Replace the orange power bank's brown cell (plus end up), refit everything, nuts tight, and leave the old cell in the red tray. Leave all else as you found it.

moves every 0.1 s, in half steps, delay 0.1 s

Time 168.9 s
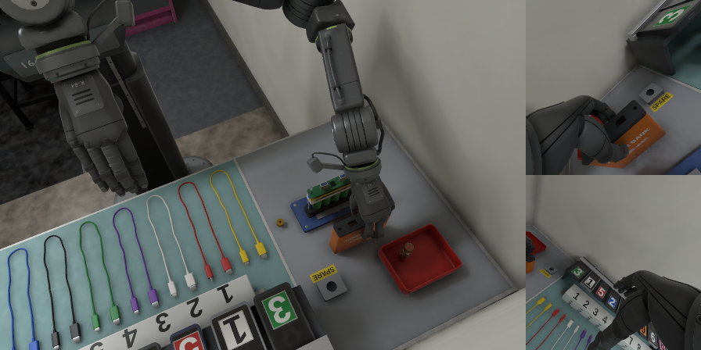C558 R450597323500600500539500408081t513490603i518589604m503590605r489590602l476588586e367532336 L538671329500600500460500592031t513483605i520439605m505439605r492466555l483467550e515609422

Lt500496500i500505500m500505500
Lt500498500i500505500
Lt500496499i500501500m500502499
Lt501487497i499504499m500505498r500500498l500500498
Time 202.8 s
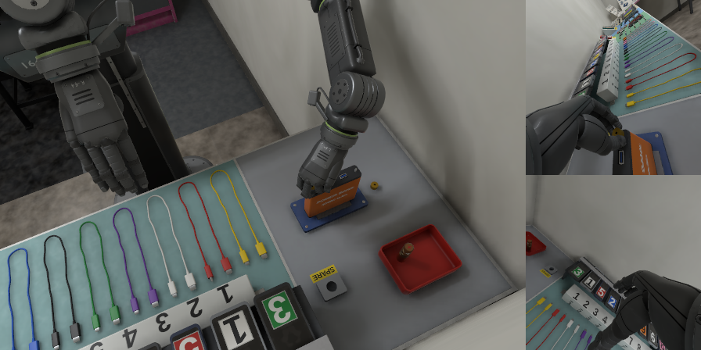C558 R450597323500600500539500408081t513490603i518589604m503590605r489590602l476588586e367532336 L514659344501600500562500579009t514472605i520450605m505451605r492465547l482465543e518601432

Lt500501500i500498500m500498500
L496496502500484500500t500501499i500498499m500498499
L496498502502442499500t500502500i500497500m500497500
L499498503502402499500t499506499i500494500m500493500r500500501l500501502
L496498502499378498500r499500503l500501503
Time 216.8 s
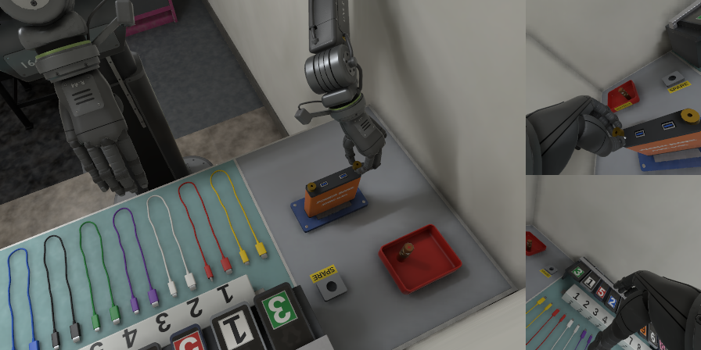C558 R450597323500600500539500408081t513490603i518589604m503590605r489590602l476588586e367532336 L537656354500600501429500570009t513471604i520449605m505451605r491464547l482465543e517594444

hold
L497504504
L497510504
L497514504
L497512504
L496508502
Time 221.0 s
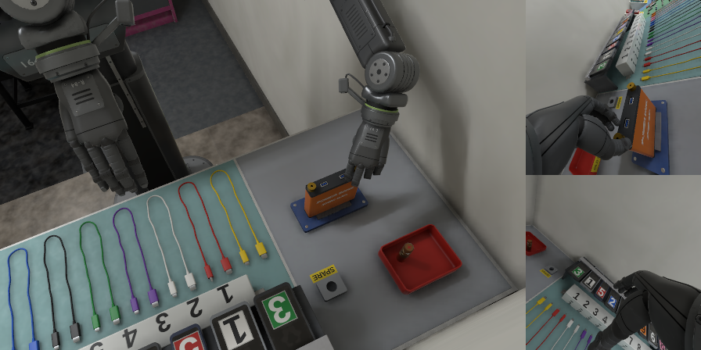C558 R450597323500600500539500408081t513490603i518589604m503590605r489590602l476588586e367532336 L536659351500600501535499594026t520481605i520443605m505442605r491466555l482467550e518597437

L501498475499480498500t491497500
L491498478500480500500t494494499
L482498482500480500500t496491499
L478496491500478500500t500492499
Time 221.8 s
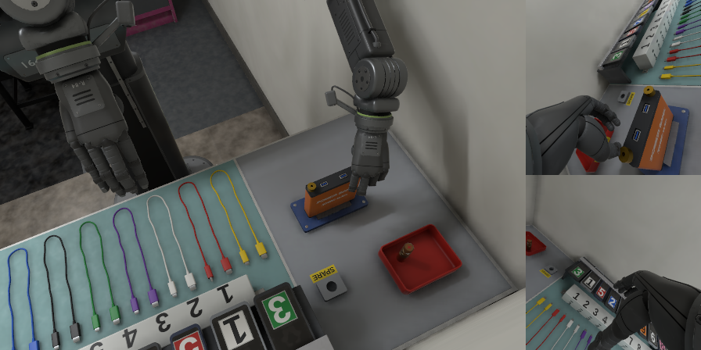C558 R450597323500600500539500408081t513490603i518589604m503590605r489590602l476588586e367532336 L535659347501600500512499599019t505474603i520443605m505442605r491466555l482467550e518596438

L500500527500478500500t509506502
L511500526500478500500t506510502
L519502520500480500500t502511502
L524502512500480500500t498512502
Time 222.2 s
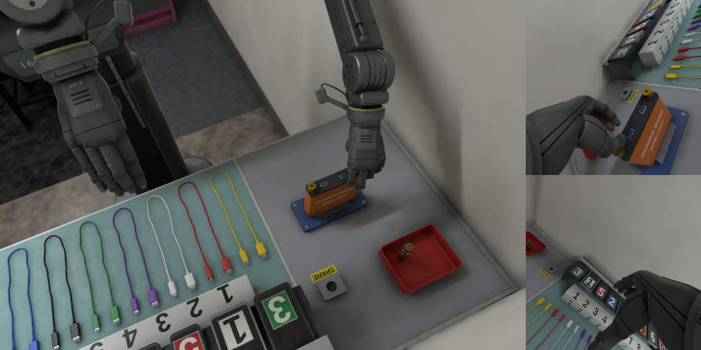C558 R450597323500600500539500408081t513490603i518589604m503590605r489590602l476588586e367532336 L535659350501600500500500600016t518471603i520443605m505442605r491466555l482467550e517594442

L526500502500480500500t495510502
L523500493500478500500t493508501
L518498482499478498500t492503501
L507498478499480498500t494499500
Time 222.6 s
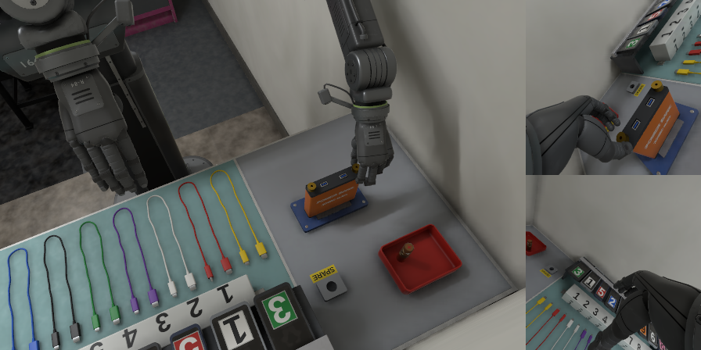C558 R450597323500600500539500408081t513490603i518589604m503590605r489590602l476588586e367532336 L539659351500600500488500599030t517485605i520443605m505442605r491466555l482467550e517594442

L497498477499480498500t495495500
L488498481500480500500t498493499
L480498488500480500500t501491499
L477498494500480500500t505490499
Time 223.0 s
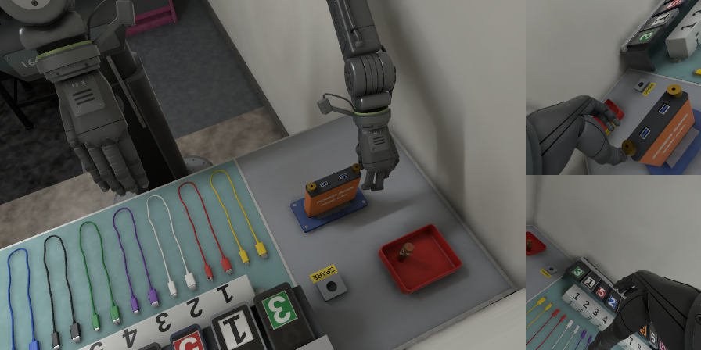C558 R450597323500600500539500408081t513490603i518589604m503590605r489590602l476588586e367532336 L540659348500600500476500597033t507487605i520443605m505442605r491466555l482467550e517596440

L474498502500478500500t509490499
L474496511500478500500t513490500
L477496516500478500500t517491500
L481496521500478500500t520494501
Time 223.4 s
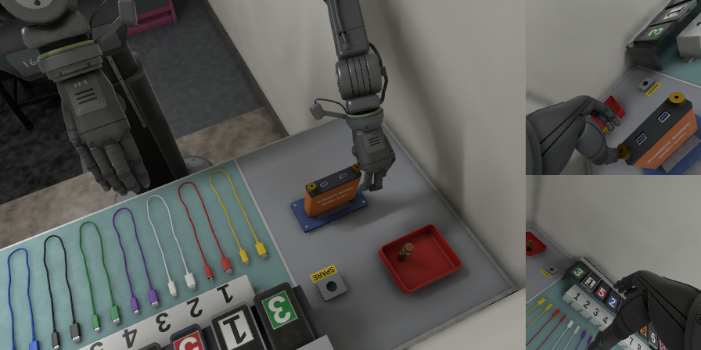C558 R451597323500600500539500408081t513490603i518589604m503590605r489590602l476588586e367532336 L539659348500600501465500594025t499479602i520443605m505442605r491466555l482467550e517595441

L489496522500478500500t522497501
L491496522500482500500t524501502
L487496522500488500500t525505502
L482496518t526508502
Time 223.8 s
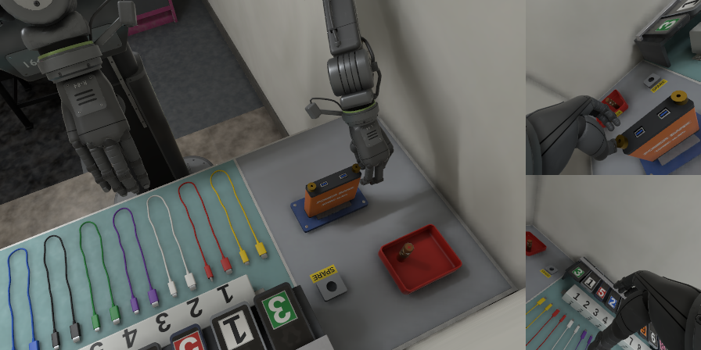C558 R450597323500600500539500408081t513490603i518589604m503590605r489590602l476588586e366532336 L539659351500600500455500589014t503469601i520443605m505442605r491466555l482467550e517594444

Lt524505500
L491500505t508501500
L499502503t491502501
Lt488502501
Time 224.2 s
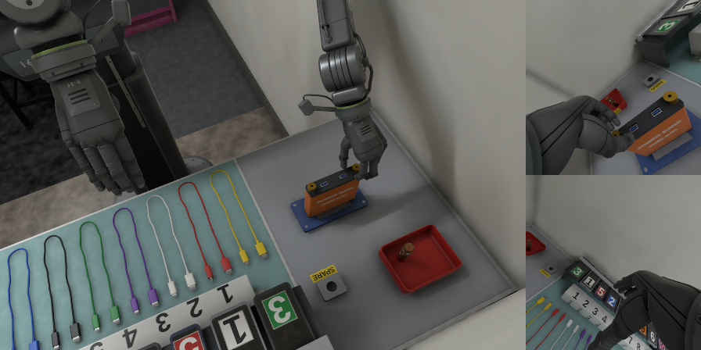C558 R449597323500600500539500408081t513490603i518589604m503590605r489590602l476588586e367532336 L536659353500600500453500588023t529477603i520443605m505442605r491466555l482467550e517593445

Lt488501501
Lt492500500
hold
hold
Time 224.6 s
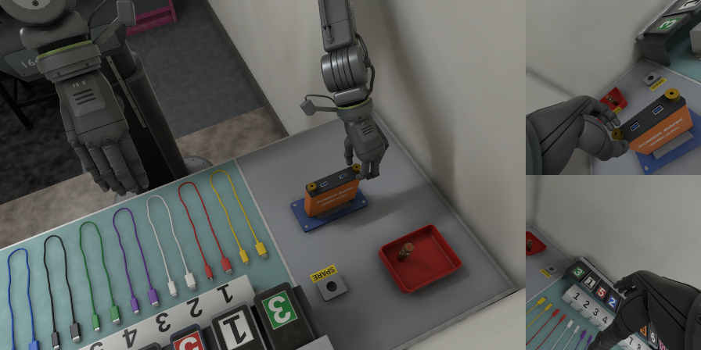C558 R450597323500600500539500408081t513490603i518589604m503590605r489590602l476588586e367532336 L537659354500600501452500588024t515479605i520443605m505442605r491466555l482467550e517593446

hold
hold
hold
L500498496
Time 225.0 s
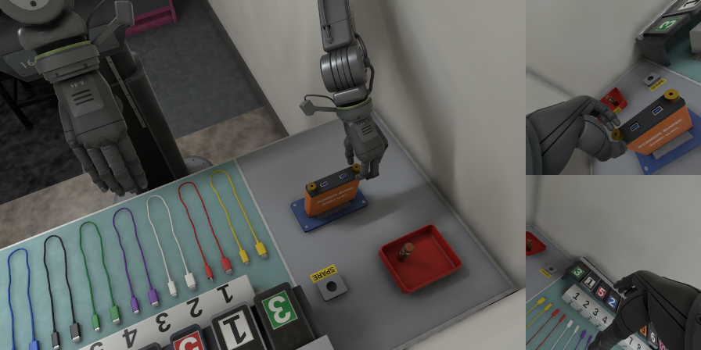C558 R450597323500600500539500408081t513490603i518589604m503590605r489590602l476588586e367532336 L537659353500600501452500588024t513479605i520443605m505442605r491466555l482467550e517593446

L504498491
L511498490
L517498494
L519498493
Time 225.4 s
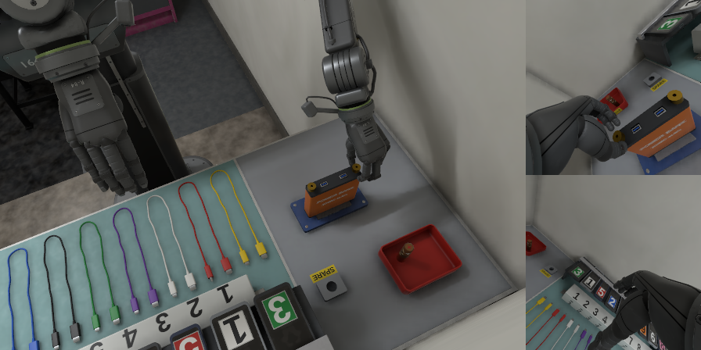C558 R450597323500600500539500408081t513490603i518589604m503590605r489590602l476588586e367532336 L538659352500600501452500588025t513480605i520443605m505442605r491466555l482467550e517594444

L520498490
L513498482t500496499
L507498478t500494499
L497498477t501493499e504504478
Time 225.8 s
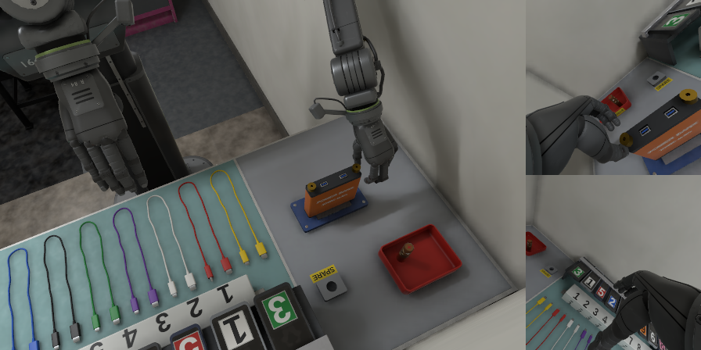C558 R450597323500600500539500408081t513490603i518589604m503590605r489590602l476588586e367532336 L541659351500600501452499588029t512484605i520443605m505442605r491466555l482467550e517595442

L488496477t503492499
L480496483t505491499
L472496489t507493499
L470498499t508497500
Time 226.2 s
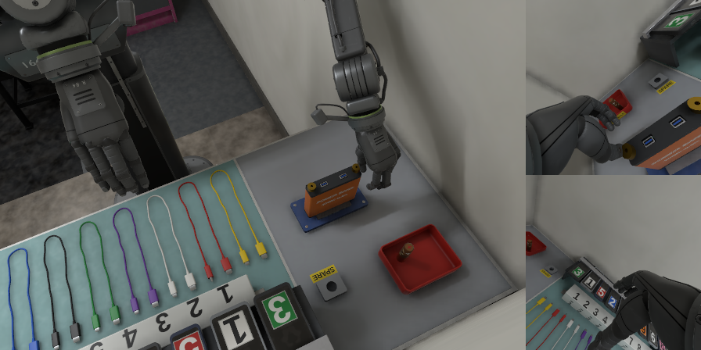C558 R450597323500600500539500408081t513490603i518589604m503590605r489590602l476588586e367533336 L541659348500600501452500588022t508477604i520443605m505442605r491466555l482467550e518595440

L471498510t507501501
L480498519t505505502
L488498524t502505501
L499498525t500505501
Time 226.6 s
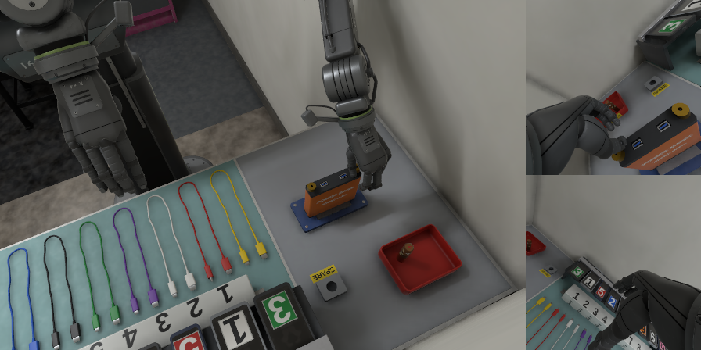C558 R450597323500600500539500408081t513490603i518589604m503590605r489590602l476588586e367532336 L537659348500600501452500588019t516474604i520443605m505442605r491466555l482467550e517595441

L506500521t498505501
L514498518t496504501
L519498511t494503500
L521498501t493501500
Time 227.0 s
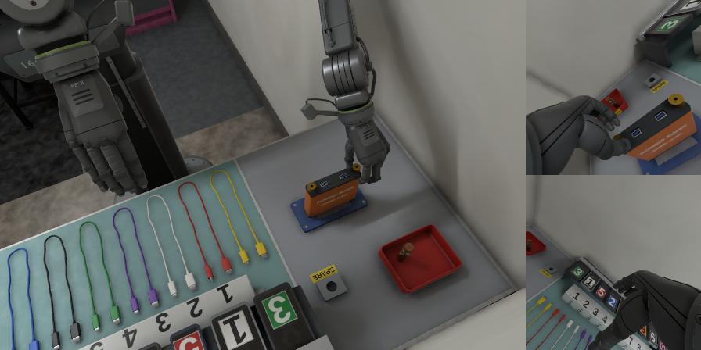C558 R450597323500600500539500408081t513490603i518589604m503590605r489590602l476588586e367533336 L538659351500600501452500588025t518480605i520443605m505442605r491466555l482467550e517594444

L521498492t493499499
L515498481t494496499
L506498477t498495499
L497498477
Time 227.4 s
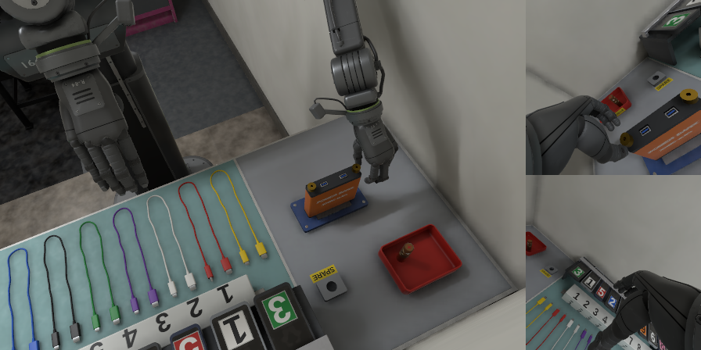C558 R450597323500600500539500408081t513490603i518589604m503590605r489590602l476588586e367533336 L541659351500600501452499588028t510483605i520443605m505442605r491466555l482467550e517594442

L487496480t502496500
L479496486t504496500
L474498493t506496500
L471498501t508498500
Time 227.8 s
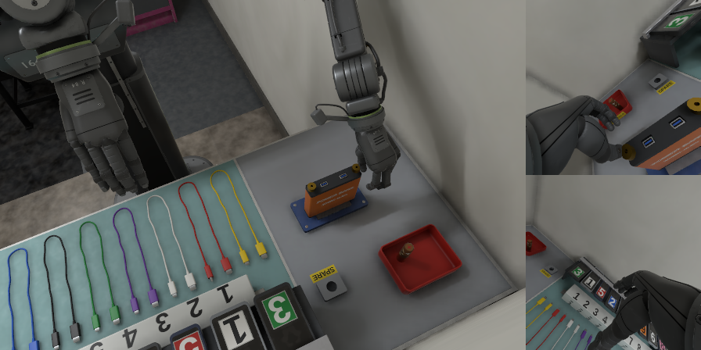C558 R450597323500600500539500408081t513490603i518589604m503590605r489590602l476588586e367532336 L541659348500600501452500588024t506478604i520443605m505442605r491466555l482467550e518595440

L471500508t509501501
L478500518t508506502
L486500525t506508502
L498500528t502508501
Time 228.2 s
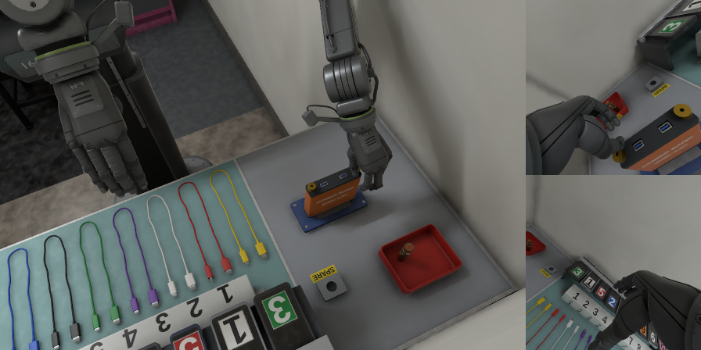C558 R450597322500600500539500408081t513490603i518589604m503590605r489590602l476588586e367532336 L537659348500600501452500588018t515473604i520443605m505442605r491466555l482467550e517595441

L507500523
L515498517t498504500
L518498509t496502500
L518498500t496500500
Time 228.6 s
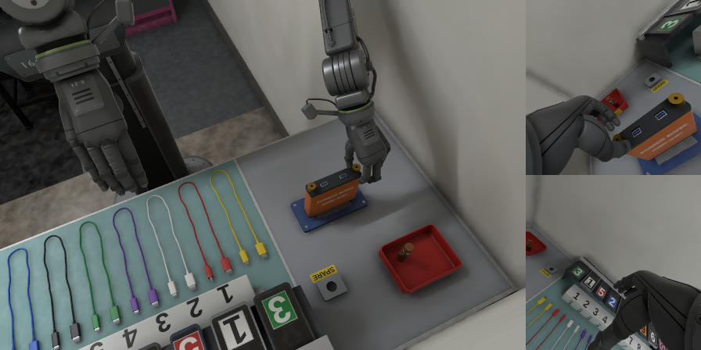C558 R450597323500600500539500408081t513490603i518589604m503590605r489590602l476588586e367533336 L538659352500600501452500588027t518482605i520443605m505442605r491466555l482467550e517594444

L518498491t495498500
L512498483t496496500
L507498478t498494500
L497498477t499492499
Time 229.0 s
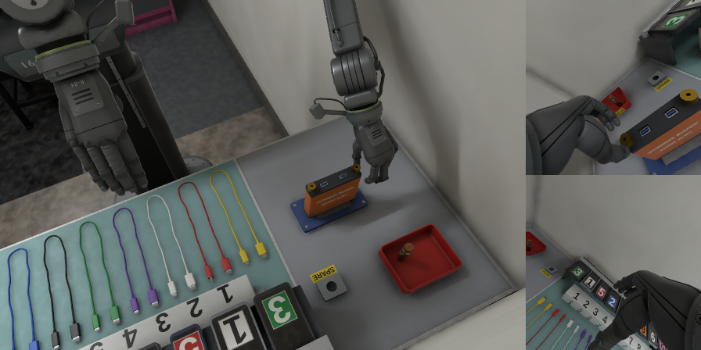C558 R450597323500600500539500408081t513490603i518589604m503590605r489590602l476588586e367533336 L541659351500600501452499588031t512486605i520443605m505442605r491466555l482467550e517594442

L488498477t501491499
L480496483t504491499
L474496489t507492499
L470496499t509494500
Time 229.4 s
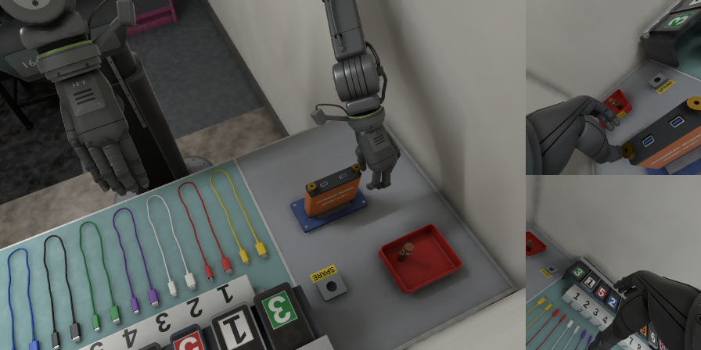C558 R450597323500600500539500408081t513490603i518589604m503590605r489590602l476588586e367533336 L541659348500600501452499588025t505480604i520443605m505442605r491466555l482467550e518595440

L471498508t510499500
L478500518t508504501
L486500525t505506501
L498498526t500506501
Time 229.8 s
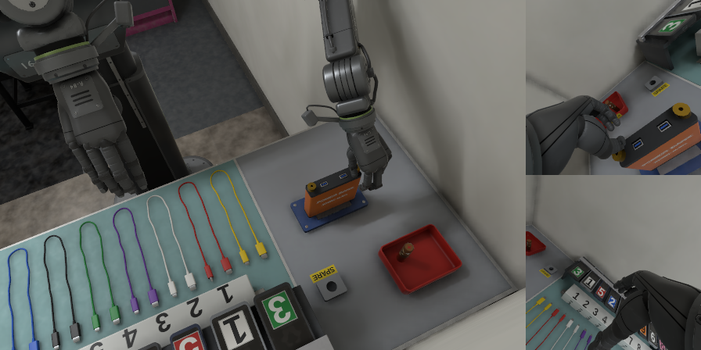C558 R450597322500600500539500408081t513490603i518589604m503590605r489590602l476588586e367532336 L537659348500600501452500588018t516473603i520443605m505442605r491466555l482467550e517595441

L507498523t497506501
L515498517t496505501
L519498511t494504501
L521498503t493502501
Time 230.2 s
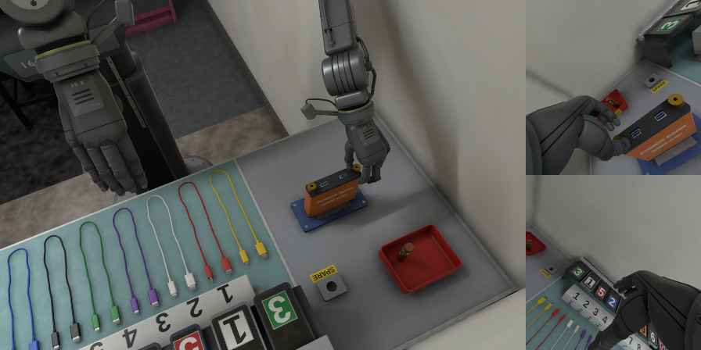C558 R450597323500600500539500408081t513490603i518589604m503590605r489590602l476588586e367533336 L537659351500600500452500588025t518479604i520443605m505442605r491466555l482467550e517594444

L521498494t492499500
L515498481t494496499
L506498477
L496498475t501497499
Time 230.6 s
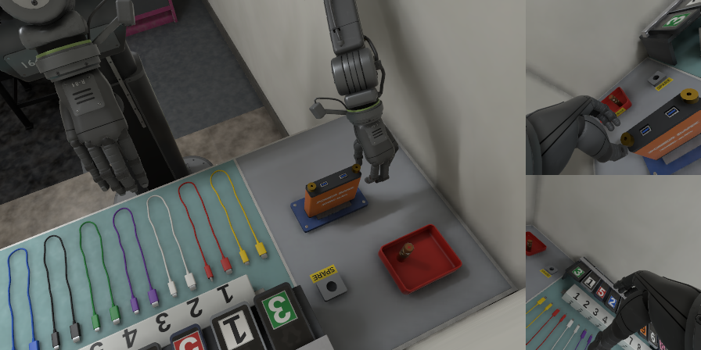C558 R450597323500600500539500408081t513490603i518589604m503590605r489590602l476588586e367533336 L541659351500600501452499588027t510482605i520443605m505442605r491466555l482467550e517594443

L487498480t503497500
L479498486
L474498493t506499501
L469498500t508500501
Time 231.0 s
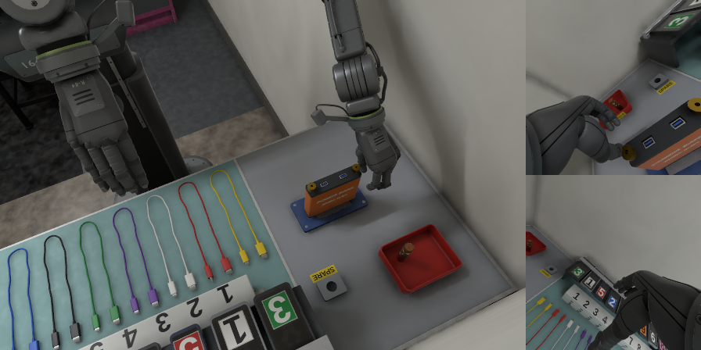C558 R450597323500600500539500408081t513490603i518589604m503590605r489590602l476588586e367532336 L541659348500600501452500588023t506478604i520443605m505442605r491466555l482467550e517596440

L469500509t509503501
L476500519t509507501
L487500527t506509501
L498498528t501506501
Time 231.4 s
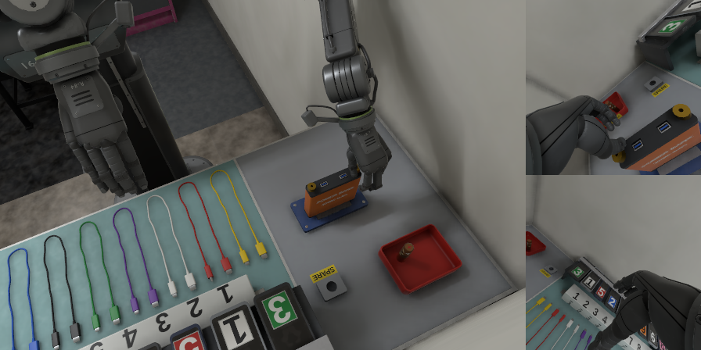C558 R450597322500600500539500408081t513490603i518589604m503590605r489590602l476588586e367532336 L537659348500600501452500588021t515475604i520443605m505442605r491466555l482467550e517595441

L506498524t497502500
L502498521t496499500
L497498520t496498500
Lt497498500
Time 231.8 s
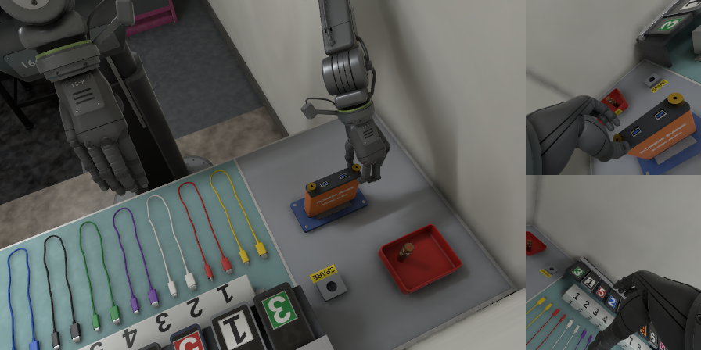C558 R450597323500600500539500408081t513490603i518589604m503590605r489590602l476588586e367533336 L537659352500600500452500588026t515481605i520443605m505442605r491466555l482467550e517594444

hold
L496498505
hold
hold
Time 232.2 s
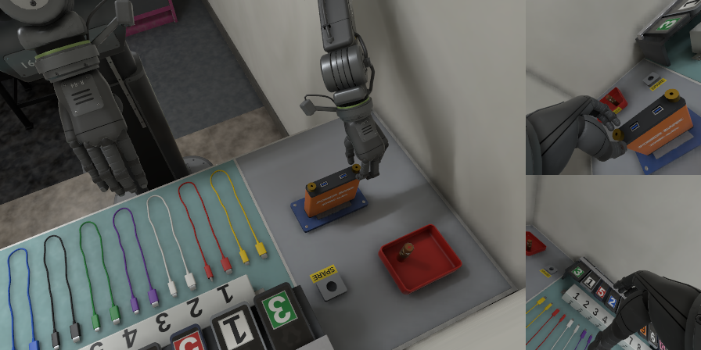C558 R450597323500600500539500408081t513490603i518589604m503590605r489590602l476588586e367533336 L537659354500600501452500588024t512479605i520443605m505442605r491466555l482467550e517593446

Lt501500500
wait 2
L498496501500494500500t500495500i500505500m500505500
L498496501499488498500
Lt500495500i500505500m500505500
L496500500500494500500t500495500i500505500m500505500
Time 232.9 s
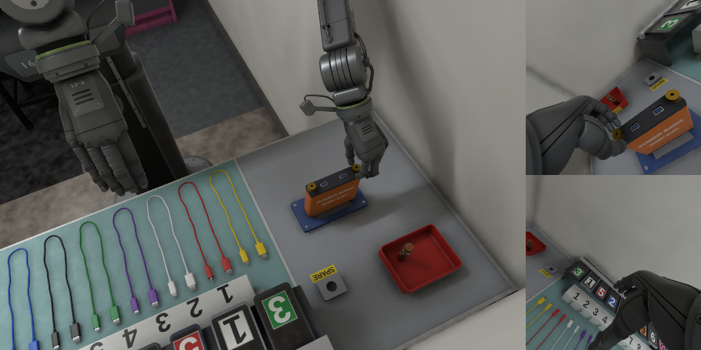C558 R450597323500600500539500408081t513490603i518589604m503590605r489590602l476588586e367533336 L537659354500600501450500587018t513476605i520446605m505445605r491466555l482467550e517593446

Lt500499500i500505500m500505500
Li500505500m500505500
L498498501t500497499i500501499m500501499
Lt501490497i499503499m500503498r500500499
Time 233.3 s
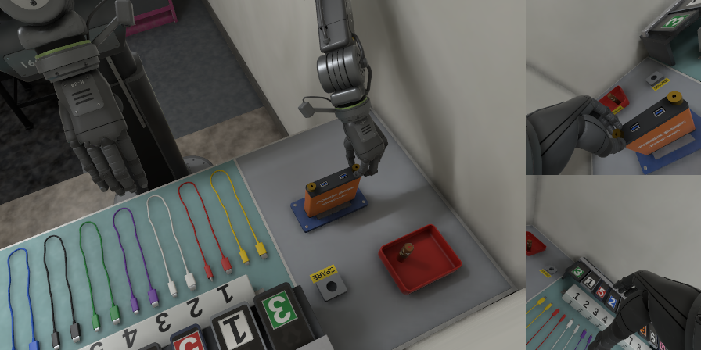C558 R450597323500600500539500408081t513490603i518589604m503590605r489590602l476588586e367533336 L537659354500600500448500585012t512475605i520450606m505450606r491466555l482467550e517593445

Lt502483495i499505498m500505497r500500497l500500498
Lt502479492i498508497m500508496
Lt502481493
L498498501500506500500r500500498l501500498
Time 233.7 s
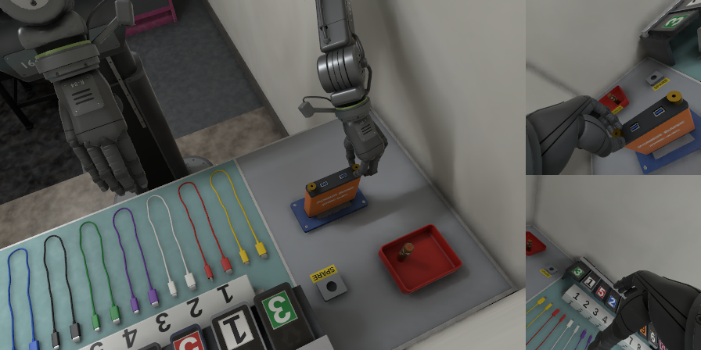C558 R450597323500600500539500408081t513490603i518589604m503590605r489590602l476588586e367533336 L537659354500600501448500585009t513472604i520451605m506450605r491466553l482467548e517593445

L498500501500538500500t500488496i499506498m499506498r500500498
L498500501500574500500r500500498l501500498
L499498503500600500500r500500498l500500498
L501498502500612500500t499486495i499507497m500507497r500500498
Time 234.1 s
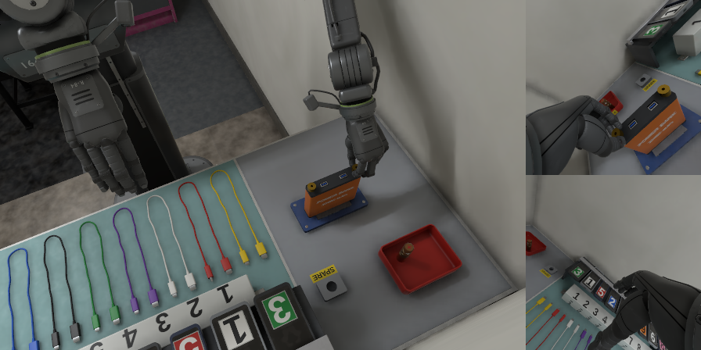C558 R450597323500600500539500408081t513490603i518589604m503590605r489590602l476588586e367533336 L537659354500600502470498595009t514472604i520450605m505450605r492466551l482467546e517593446

L500498500498620501500t500484495i498509497m500508497r500499498l500500498
L497496499496628502500t499484494i498510496r500499498e508526436
L495496498495624503500i498511496l500499498
L495496498495588503500t498485494
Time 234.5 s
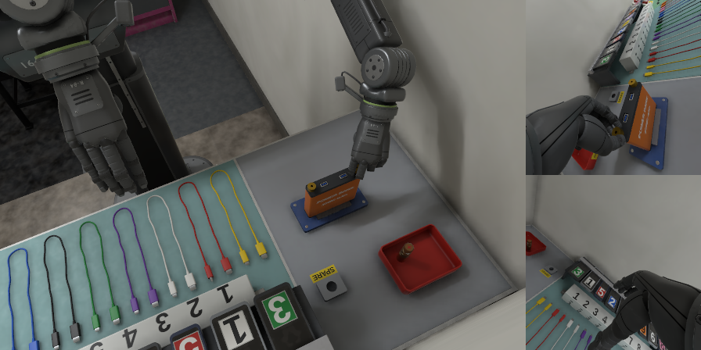C558 R450597323500600500539500408081t513490603i518589604m503590605r489590602l476588586e367532336 L537659354501600502536498593008t515470604i520449605m505451605r492466548l482467544e517595440

L495496498496548502500r500499499
hold
Lt497483494m500505498l500499500
hold
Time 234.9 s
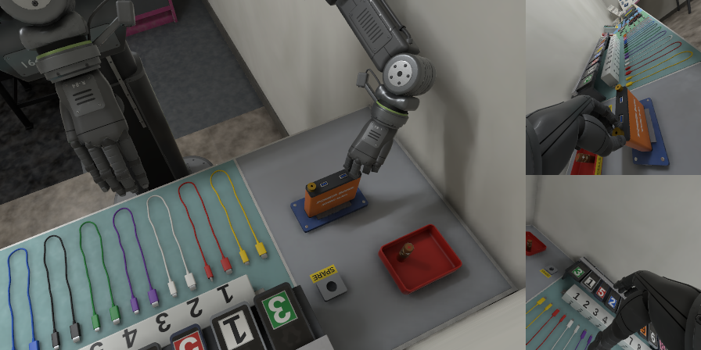C558 R450597323500600500539500408081t513490603i518589604m503590605r489590602l476588586e367532336 L537659354500600500562500579007t515471604i520450605m505452605r492465547l482466543e518598433

Lt497485494i498508497r500499499
Lt499493498i499504499m500502499
L496496500t501500500i500499500m500499500r500501500l500501500
Lt500501500r500501501
Lt500501500i500498500m500498500
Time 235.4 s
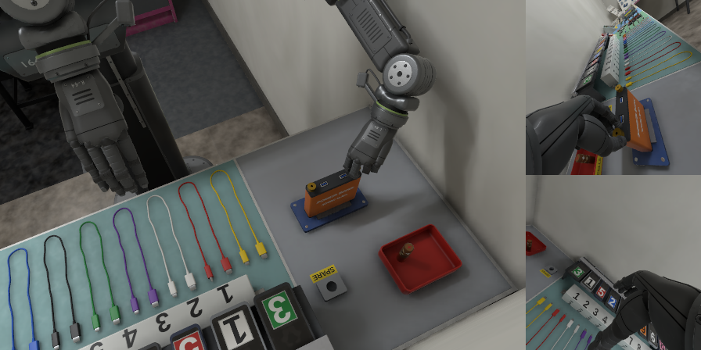C558 R450597323500600500539500408081t513490603i518589604m503590605r489590602l476588586e367532336 L537659354500600500562500578010t515473605i520449605m505451605r492465547l481465543e518598433

L496496502502468499500t499501500i500498500m500498500
L498498501502424499500t499503499i500496500m500496500
L497498504501390497500t498505499i500495500m500493500r500501502l500500502
L497496504499380498500i500495500r500501505l501501503
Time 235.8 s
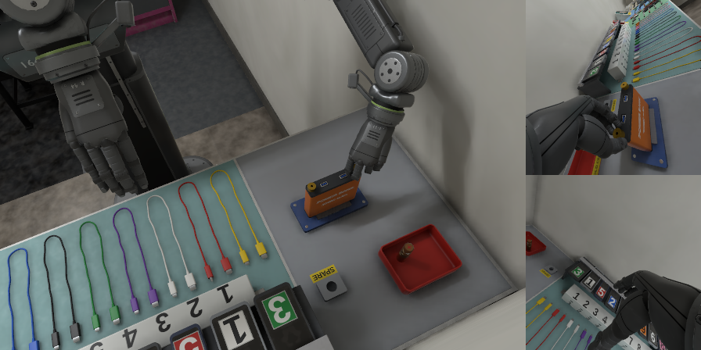C558 R450597323500600500539500408081t513490603i518589604m503590605r489590602l476588586e367532336 L537659353501600502542498591016t515476604i520447605m505448605r492465548l481466543e518597436

L495496503496380500500m501495500l501501505
L493494499496382500500t499501500l501501504
L494496496495386498500t499498500i500502500m501502500r500500504l500501504
L498494496495414498500t499496500i500505500m500504500
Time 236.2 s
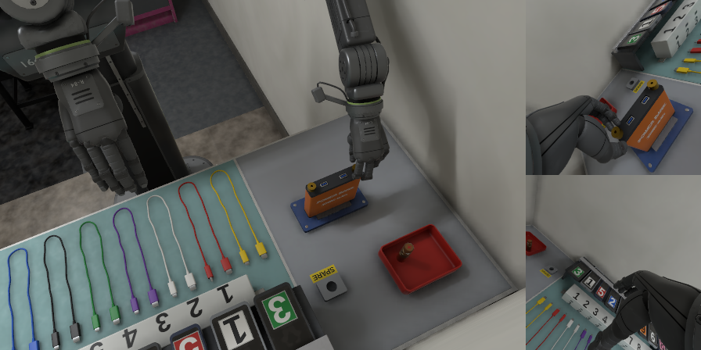C558 R450597323500600500539500408081t513490603i518589604m503590605r489590602l476588586e367532336 L537659354500600503475497597024t513479604i520442605m505442605r492466553l482467548e517593445

Lm500505500
L499496498t500496500i500505500m500505500
L498498501497492499500i500505500m500505500
Lt500497500i500505500m500505500
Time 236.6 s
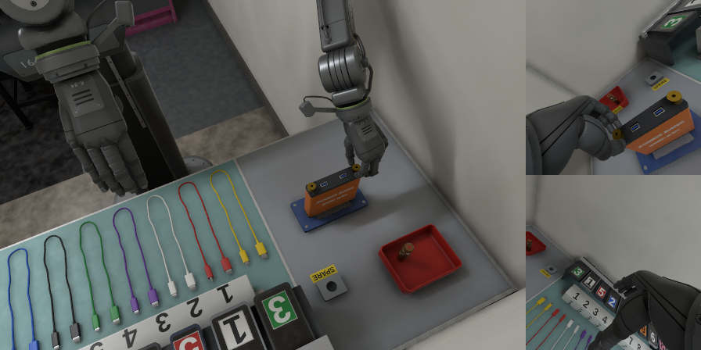C558 R450597323500600500539500408081t513490603i518589604m503590605r489590602l476588586e367532336 L537659354500600501448499586015t513475604i520448605m506448605r492466556l482468550e517593445

Lt500502500i500505500m500505500
Lt500499499i499502499m500501499
Lt501491498i499504498m499504498r500500498l501499499
Lt502484496i498507497m499507496l501500498
L496498502502506499500t502483495i498508497m499508496r500500497
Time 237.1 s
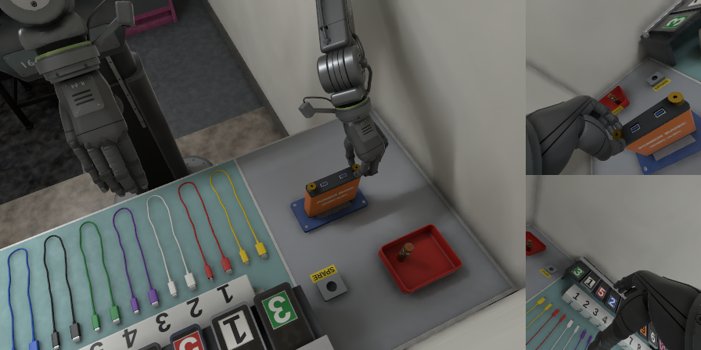C558 R450597323500600500539500408081t513490603i518589604m503590605r489590602l476588586e367532336 L537659353500600500447500585011t513474604i520451605m505451605r492466555l482467549e517593445

L496500502502536499500t501484495i498509497m500509496l501500498
L496500502503572501500t500490497i499507497m500506497r500500498l501500498
L499500503501598502500i499507498r500500498
L499498503498612501500t500489496i499508497m500507497r500500498l500500498
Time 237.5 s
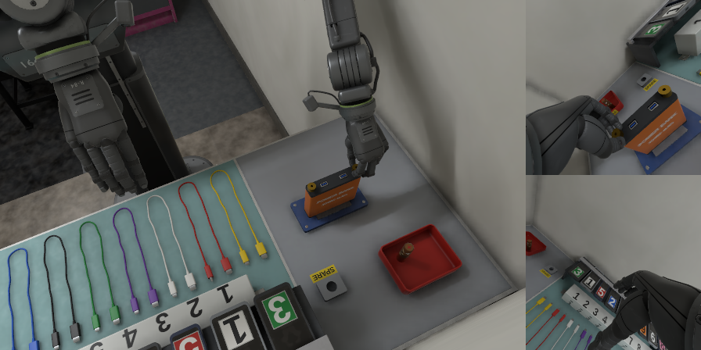C558 R450597323500600500539500408081t513490603i518589604m503590605r489590602l476588586e367532336 L537659354500600502469498595009t513472604i520451605m505451605r492466552l483467547e517593446

L498498501497618499500t499488496i498509497m500508497r500500498l500500498
L497496499496628500500t498486495i498511496r500500498e508526437
L496496500496626502500i497511496r500500498l500499498
L496496500496592505500t497487495r500499498
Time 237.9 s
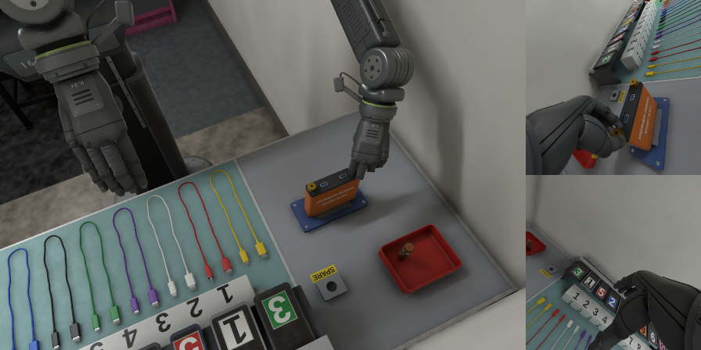C558 R450597323500600500539500408081t513490603i518589604m503590605r489590602l476588586e367532336 L537659354501600502535498594007t515471604i521451605m505452604r492466550l483467545e517595441

L496496500496552502500
L494496501498520501500
Lt495486495m500505498r499499499l500499499
hold
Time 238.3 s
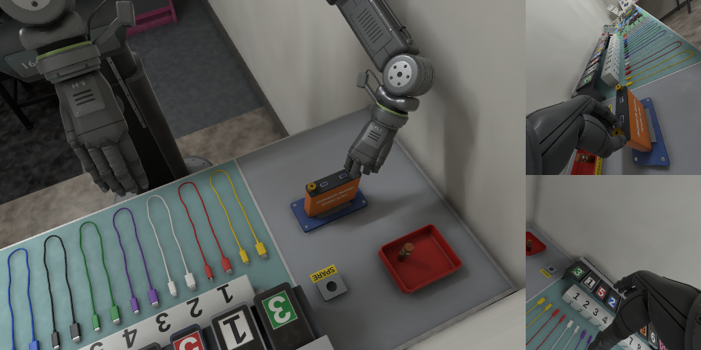C558 R450597323500600500539500408081t513490603i518589604m503590605r489590602l476588586e367532336 L537659353500600500562500579007t516472604i520451605m505453605r492466548l482466544e518598433

Lt494487495
Lt497494498i499505498m500502499
L496494502t501500500i500499500m500500499r501501501l500501501
Lt500501500m500499500
Lt500501500i500498500m500498500
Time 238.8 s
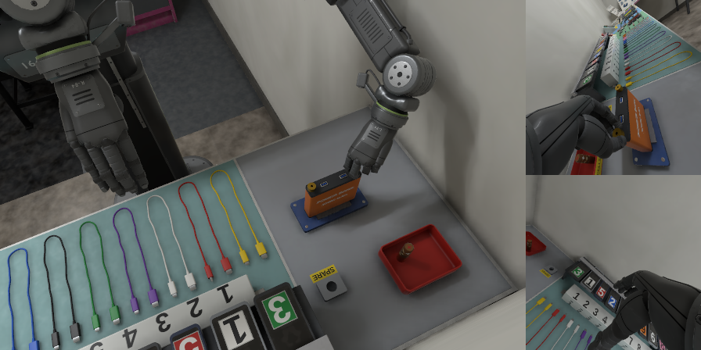C558 R450597323500600500539500408081t513490603i518589604m503590605r489590602l476588586e367532336 L537659353500600500562500578009t516473604i520450605m505453605r492465548l482466543e518598433

L496496502500472500500t499502500i500498500m500498500
L496496502501428497500t499503500i500497500m500496500
L497498504501394497500t498507500i500494500m500491500r499500502l500500501
L495496503499380498500t498505500m501491500r499500503
